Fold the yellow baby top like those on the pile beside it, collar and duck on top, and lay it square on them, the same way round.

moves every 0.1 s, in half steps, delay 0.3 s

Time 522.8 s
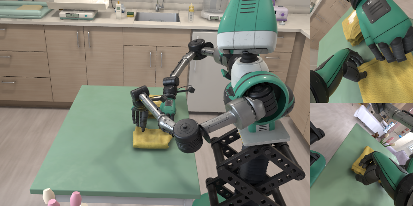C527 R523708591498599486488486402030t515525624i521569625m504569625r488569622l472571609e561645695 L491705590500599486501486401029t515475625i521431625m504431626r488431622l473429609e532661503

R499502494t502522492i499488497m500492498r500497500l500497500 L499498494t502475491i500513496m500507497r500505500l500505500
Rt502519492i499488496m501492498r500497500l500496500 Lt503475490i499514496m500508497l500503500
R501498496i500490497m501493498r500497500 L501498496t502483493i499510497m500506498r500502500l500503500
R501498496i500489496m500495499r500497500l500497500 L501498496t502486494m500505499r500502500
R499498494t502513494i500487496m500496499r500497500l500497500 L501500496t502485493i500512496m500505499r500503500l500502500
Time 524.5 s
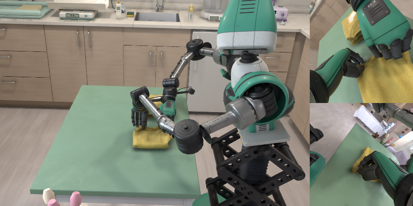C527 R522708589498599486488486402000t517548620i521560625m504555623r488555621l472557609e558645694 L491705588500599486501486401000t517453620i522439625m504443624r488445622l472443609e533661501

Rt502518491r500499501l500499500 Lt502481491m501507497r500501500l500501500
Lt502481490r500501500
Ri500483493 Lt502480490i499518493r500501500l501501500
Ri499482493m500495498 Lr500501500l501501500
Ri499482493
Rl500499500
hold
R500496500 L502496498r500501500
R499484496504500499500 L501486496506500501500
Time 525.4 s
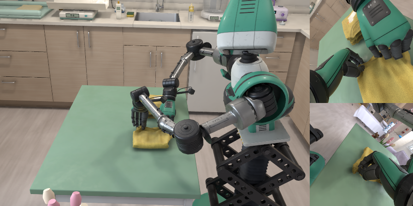C527 R522708588498599486488486402000t517549620i521560625m504554623r488553622l472555609e558645693 L491705588500599486501486401000t516452621i520439626m504444625r488447622l473445609e533661501

R501470492510500499500 L501476492510500501500
R502458484514500498500 L500468486512500500500
R499454480514500498500r500499500 L500464484514500500500
R501458478512500498500 L500468484514498500500
R501466480510500499500 L500474486512500500500
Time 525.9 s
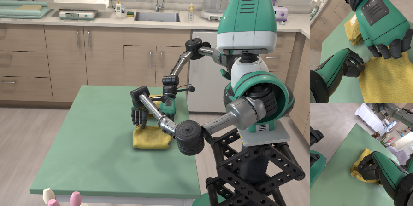C527 R522703587499600492488492401000t517549620i522560625m504553623r488553622l472554609e555642692 L491701586499600492501492400000t516452621i520439626m504444625r488448622l473445609e534660497

R500480488506500499500t501518491e481482482 L501484492506500499500
hold
R500500500
Ri498481493
Rm500496498l500499500
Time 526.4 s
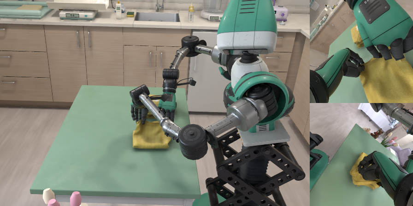C527 R522696584500600500488500401000t517550620i522560626m504553623r488552622l472554609e550638687 L491695584500600500502500400000t516452621i520439626m504444625r488448622l473445609e536660493

Rt502518490
Rm500495499
hold
Ri500480492r500499500
Rt502519490l500499500
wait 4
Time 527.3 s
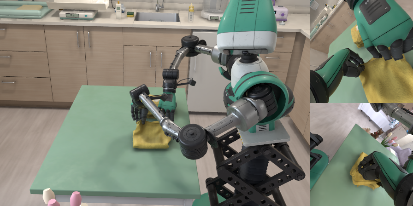C527 R522696584500600499488499401000t517550621i522560626m504552624r488551622l472553609e550638687 L491695584500600500502500400000t516452621i520439626m504444625r488448622l473445609e536660493

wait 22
R501490496502500500500 L501492496502500500500
R501482492504500499500 L501484492504500499500
R500478486504500501500 L500478488504500499500
R500476484506500501500 L500478484504500501500
R501474480506500499500 L499476480506500501500
R501474476506500499500 L501476476506500499500
R500474472506500501500 L500476472506500499500m500508497
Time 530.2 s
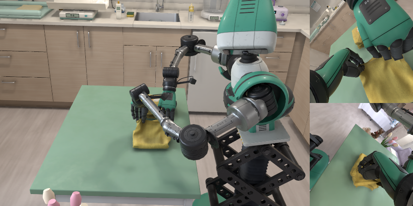C527 R522693582500600502488502401000t517550621i522560626m504552624r488551622l472552609e548636686 L491692582500600502502502400000t516452621i520439626m504444625r488448622l473445609e537660491

R502474467506500501500 L502476467508500499500
R503476461508500499500 L501476462508500499500
R502476457508500499500 L500478458508500499500m501508496l500501500e520490469
R502478453508500501500 L500482454508500499500i500519493
R501482449506500501500 L501484449508500501500
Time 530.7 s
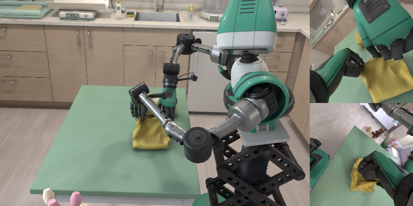C527 R522686575500600508488508401000t517550621i522560626m504552624r488551622l472552609e540631676 L491685575500600509502509400000t516452621i520439626m504444625r488448622l473445609e541659484

R500486443506500501500e473476435 L501488445508500501500
R500488441508500501500 L500490441508500499500t502480489
R502492439508500501500 L500494439508500499500
R501496437508500499500 L499498437508500499500
R501500437508500501500 L501504437508500499500
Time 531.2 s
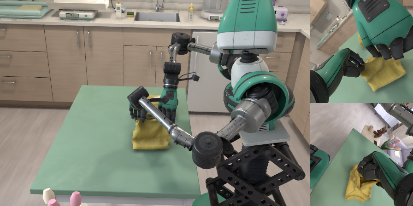C527 R522681561500599516488516402000t517550621i522560626m504552624r488551622l472552609e532626660 L490681562499599516502516401000t516453621i521439626m504444625r488448622l473446609e548658475

R501506435508500501500 L501508435510500499500
R501512435508500501500 L501512435510500499500
R503516437508500501500e497496422 L501516437508502499500
R502520439508500501500e502498425 L500522441508502499500e530496480
R500522441506500501500e504508429 L500526443508500501500
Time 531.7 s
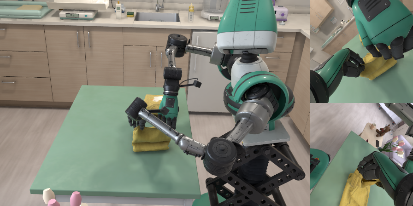C527 R522681545501597524488524404000t517550621i522560626m504552624r488551622l472552609e527625639 L490682545500597525502525403000t517452621i521439626m504444625r488448622l473446609e557658467

R501528445506500501500e505530433 L501528445508500501500
R501532449506500501500e505548437 L501532447508500499500
R502534455506500501500e508550444 L500534454506500499500
R502534459506500501500e513536448 L500534458506500499500
R503536461506500501500e517524447 L501534464506500499500
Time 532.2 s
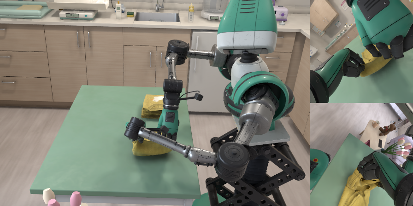C527 R521688529501595532489532406000t517550621i522560626m504552624r488551622l472552609e528630619 L490688530500595532501532405000t517452621i521439626m504444625r488448622l473446609e564659462

R501538465506500501500e518528451 L501536465506500499500
R502536471506500501500e519536459 L502538471506500499500
R501534476504500501500 L501536476504500499500
R501532480504500501500 L499530480504500501500
R500528484e515522474 L502528484
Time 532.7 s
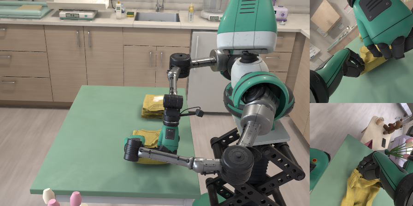C527 R521697519501593538488538408000t517551620i522560626m504552624r488551622l472552609e532639606 L490698519501592538502538408000t517452621i521440626m504444625r488448622l473446609e567661462

R501516490 L501516492
R502506498500500500500 L500506498
L500500500
L500498500500500500500
R500498500
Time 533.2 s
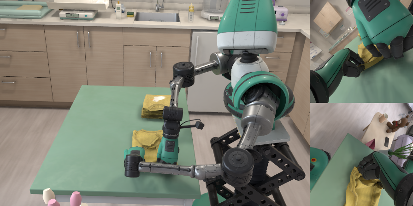C527 R521704515501591540488540409000t517551620i522560626m504552624r488551622l472552609e535643600 L489704515500591541502541409000t517452621i521440626m504444625r488448622l473446609e567662462

hold
hold
hold
hold
L502500500
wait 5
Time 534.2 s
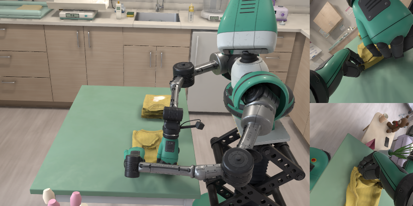C527 R521704515501591540488540409000t517551620i522560626m504552624r488551622l472552609e535643600 L489704515500591541502541409000t517452621i521440626m504444625r488448622l473446609e567663462

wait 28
R499502494490500499500t501515492i498481493l500501500 L500500498492500499500t502483491i499517493m500507496l500499500
R498504488480500501500t500504498i499488496m501500499r499503500l500504500 L500500498482500500500t500494497i499511496m500503498r500497500l500497500
R498506486476500501500t498486503i499499499m500509501r499510500l500508500 L499500496476500499500t499511502i500501499m500495500r500493499l500492500
R498504488476500499500t498486504i500497499m500506502r500507500l500506500 L499498494476500499500t499513503m500497500r500493500l500494500
R499504490476500499500t498479504i499503499m500511502r500508499l500508500 L501498492476500499500t499519504i500494500m500491501r500492500l500491500
R499502492476500499500t499490502i500502500m500503501r500503500l500504500 L501500492476500501500t499510502i500497501m500497501r500496500l500496500
R501500492476500499500t500491500i500507500m500507500r500507500l500508500 L501500494476500501500t500509500i500493500m500493500r500492500l500492500
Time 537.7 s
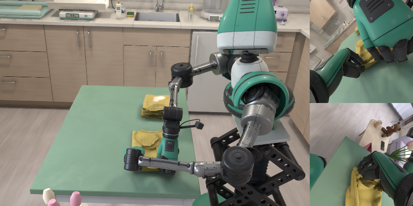C527 R521705511501597525488525404002t515541623i521559625m504558625r487559622l472559609e533647606 L489705514501597526502526403004t516460623i521441625m504441625r488442621l473440609e567660462

R499498492476500499500t500493500i500508500m500507500r500508500l500509500 L501498492476500501500t500506500i500494500m500494500r500492500l500493500
R500502488480500501500r500507500 L500500488478500499500
R500504484484502500500 L500502482484500500500t500502500
R501504476490500499500 L501502476490500499500
R500504470 L502502469
